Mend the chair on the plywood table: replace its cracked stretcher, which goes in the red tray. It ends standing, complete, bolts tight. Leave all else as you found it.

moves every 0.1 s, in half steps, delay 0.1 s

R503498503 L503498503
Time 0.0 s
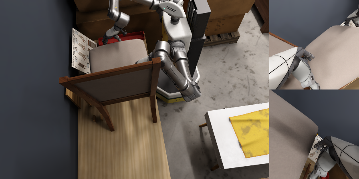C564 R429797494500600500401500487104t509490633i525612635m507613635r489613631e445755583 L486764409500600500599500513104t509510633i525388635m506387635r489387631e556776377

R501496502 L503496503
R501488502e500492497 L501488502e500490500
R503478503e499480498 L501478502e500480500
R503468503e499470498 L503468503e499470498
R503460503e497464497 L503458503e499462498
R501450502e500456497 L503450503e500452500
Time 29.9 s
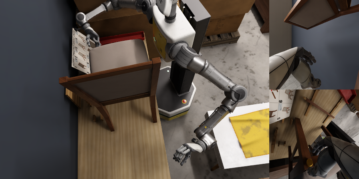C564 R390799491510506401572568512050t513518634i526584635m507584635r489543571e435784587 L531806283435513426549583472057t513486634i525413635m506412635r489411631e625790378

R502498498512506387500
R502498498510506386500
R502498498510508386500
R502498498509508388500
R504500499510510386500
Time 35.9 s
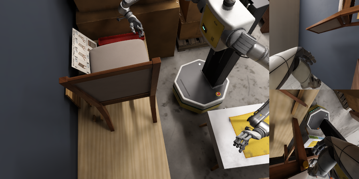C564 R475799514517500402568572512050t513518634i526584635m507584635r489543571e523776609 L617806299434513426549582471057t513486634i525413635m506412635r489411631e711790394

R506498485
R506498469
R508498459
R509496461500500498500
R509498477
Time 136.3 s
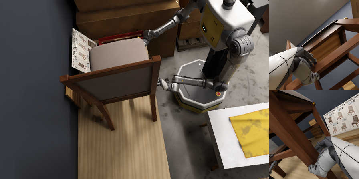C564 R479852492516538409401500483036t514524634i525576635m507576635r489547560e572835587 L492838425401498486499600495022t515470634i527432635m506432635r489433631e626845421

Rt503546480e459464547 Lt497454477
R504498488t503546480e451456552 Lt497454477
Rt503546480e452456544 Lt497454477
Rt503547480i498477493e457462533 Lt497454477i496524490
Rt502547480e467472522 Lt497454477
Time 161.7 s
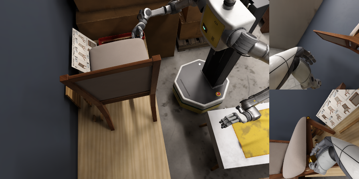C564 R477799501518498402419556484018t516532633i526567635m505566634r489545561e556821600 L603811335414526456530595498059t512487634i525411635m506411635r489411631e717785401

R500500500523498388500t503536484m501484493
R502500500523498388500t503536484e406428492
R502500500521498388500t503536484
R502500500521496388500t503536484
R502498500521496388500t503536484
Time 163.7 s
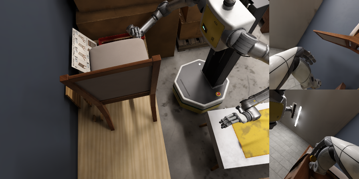C564 R477799500520500402501400500018t516532634i526567635m506566635r488547560e534814590 L603811335414526456530595498059t512487634i525411635m506411635r489411631e717785401

R502500500519502388500t501535485
R500500500519502388500t501535485
R502500500519502388500t501535485
R502500500521502388500t501536485
R502498500521502388500t501536484
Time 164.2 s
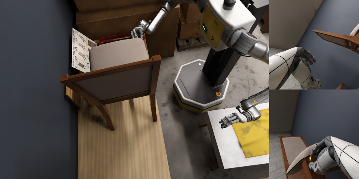C564 R477799500519498402416447485018t516532634i526566635m506566635r488547560e550810609 L603811335414526456530595498059t512487634i525411635m506411635r489411631e717785401

R502498500523500388500t501536484i496481492
R502498500521498388500t501536484
R500498498520498392500t501536484m500484492e442366545
R502498498521498404500t501536484
R502500498519498418500t500536484m500484493
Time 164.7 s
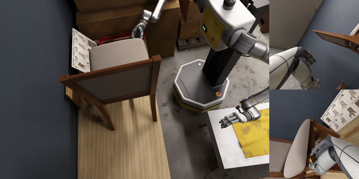C564 R477799500518497402412544482018t516532633i526567635m506566635r488547560e547788623 L603811335414526456530595498059t512487634i525411635m506411635r489411631e717785401

R500500500516500427500t500536484
R498500502516500427500t500536484e451396487
R500500502516498425500t500536484m500485493
R500500500517496421500t500537484
R500500500518496412500t500537484
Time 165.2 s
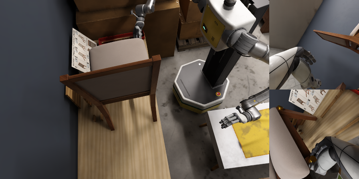C564 R477799500517498401461592492018t515531634i526566635m506566635r488547560e532757622 L603812334414526456530595498059t512487634i525411635m506411635r489411631e717785401

R500500500519496400500t500537484
R500498500518496391500t500537484
R500498500519496391500t500537484
R500498500516496407500t500537484
R500498500513498431500t500537484
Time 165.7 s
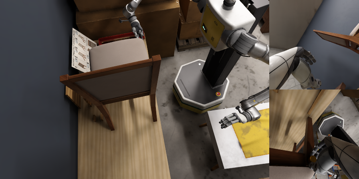C564 R477799500518499402550586508018t515531634i526566635m506566635r488547560e520759611 L603812334414527456530595498059t512487634i525411635m506411635r489411631e717785401

R500498500507498463500t500537484
Rt500536484
Rt500536484
Rt500536484
R502498500t499530488i497484494m500488494
Rt499512497i499494498m500495498
Rt500499500i500501500m500499500
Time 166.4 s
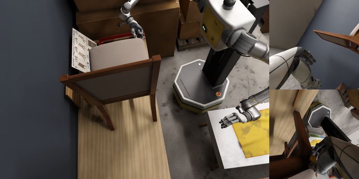C564 R477799500518499402568572512019t516532633i526567635m506567635r488547560e515762605 L603811335414526456530595498059t512487634i525411635m506411635r489411631e717785401

Rm500501500
Rt500499500
Ri499500500m500501500
Rt500498500i500502500m500502500
Rt499495500i500507500m500507500r500499503
Rt499492500i500511500m500512500r501497506
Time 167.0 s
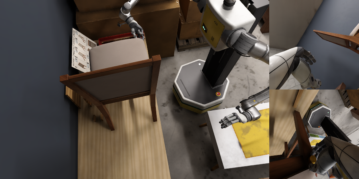C564 R477799500518499402568572512025t515528634i526570635m506570635r488547560e515762605 L603811335414526456530595498059t512487634i525411635m506411635r489411631e717785401

Rt498491500i500512500m501512500r501497507
R502500502t499493500m501508500r500498507
Ri500505500r500499505
hold
Ri499500500r500500502
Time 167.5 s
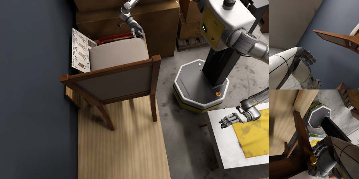C564 R477799500518499402568572512049t513518634i526584635m507583635r489543570e515762605 L603811334414526456530595498059t512487634i525411635m506411635r489411631e717785401

hold
R501498506
R498498512
R496498530
R494498546499502504500
R495500538493502539500
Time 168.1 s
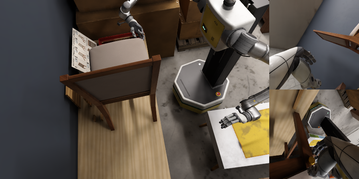C564 R477799504518499402568572512049t513518634i525583635m507583635r489543571e515762606 L603811334414526456530595498059t512487634i525411635m506411635r489411631e717785401

R500500516485500583500
R503498504482500607500
R504496501479502612500
R502498500479502614500
R502498500479504612500e558480546
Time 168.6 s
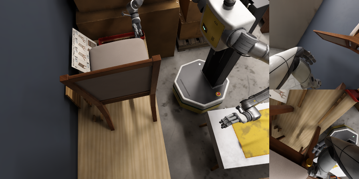C564 R476799508519499402498600498049t513518634i525583635m507583635r489543571e528757619 L603811335414526456530595498059t512487634i525411635m506411635r489411631e717785401

R502496500483504595500
R504496501486502577500
R502498500487502567500
R502498500485502565500e534560515
R506496499485500569500
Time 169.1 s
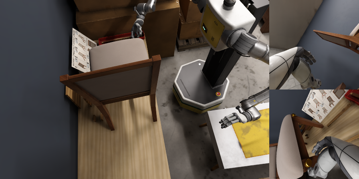C564 R475799508518500402429570487049t513518634i525583635m507583635r489543571e538755626 L603811334414526456530595498059t512487634i525411635m506411635r489411631e717785401

R506498503482502574500
R503498504481502584500
R499500504479504598500
R500500500478502608500
R502502498477502612500
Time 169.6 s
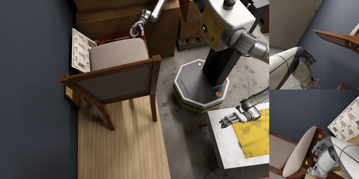C564 R476799508518500402402500482049t513518634i525583635m507583635r489543571e550786626 L603811335414526456530595498059t512487634i525411635m506411635r489411631e717785401

R502500498475502614500
R502500498475500614500
R504500499477500614500
R504500499479500612500
R502500498479498612500
